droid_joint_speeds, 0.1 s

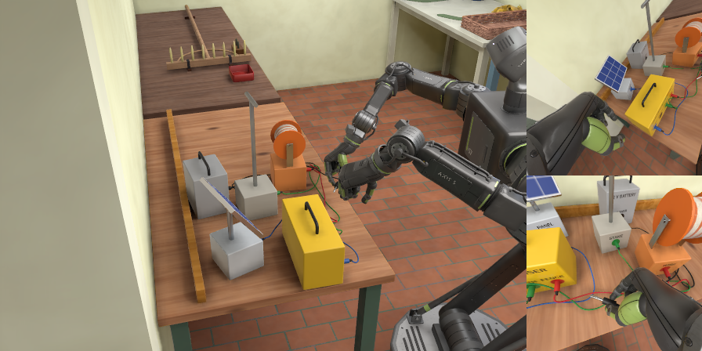R joints 89 59 -103 117 -121 54 -76, 477 -169 928, -4 52 -86, 89 -37 -27, 1, tips 16 35 124, 16 58 125, 7 45 63, -10 43 56, -22 42 51. L joints 115 63 -91 96 103 -72 18, 503 273 1168, -6 -17 -98, -94 35 0, 16, tips 15 -25 124, 15 -69 126, 7 -43 74, -10 -41 66, -21 -39 59. Torso joints 426. Base. Camera 722 1315 1891, 0 -85 -53, -100 2 -3

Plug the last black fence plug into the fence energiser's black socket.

[0.01, -0.02, 0.00, 0.01, -0.01, 0.03, 0.03, 1.00, 0.000, 0.000, 0.000, 0.000, 0.000, 0.000, 0.000, 0.000, 0.000, 0.000, 0.000, 0.000, 0.000, 0.000, 0.000, 0.00, 0.03, 0.00, 0.00, 0.01, 0.00, -0.03, 0.84, 0.000, 0.000, 0.000, 0.000, 0.000, 0.000, 0.000, 0.000, 0.000, 0.000, 0.000, 0.000, 0.000, 0.000, 0.000, 0.000, 0.000, 0.000, 0.00]
